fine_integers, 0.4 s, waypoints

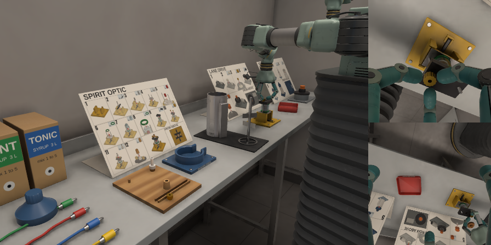R 394 -383 371, 0 0 -100, 0 100 0, 142, tips 0 -82 147, 71 41 147, -71 41 147. L 522 -60 129, -1 0 -100, 94 -33 0, 23, tips 0 20 132, 17 -9 132, -18 -10 132. Base. Camera -298 1084 458, 75 -58 -32, -61 -79 -1
39379,-38268,37094,-5,-31407,-44,14210,0,-8183,14668,7070,4080,14674,-7071,4081,14674,52247,-5973,12880,-25657,-18129,129,2344,0,1971,13203,1696,-950,13228,-1758,-955,13238,0,0,0

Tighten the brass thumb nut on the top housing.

39371,-38271,37095,-5,-31405,-39,14210,0,-8180,14669,7068,4079,14675,-7068,4079,14675,52301,-6041,12937,-25685,-18083,121,1496,0,1471,13203,1296,-750,13228,-1358,-755,13239,2,2,0
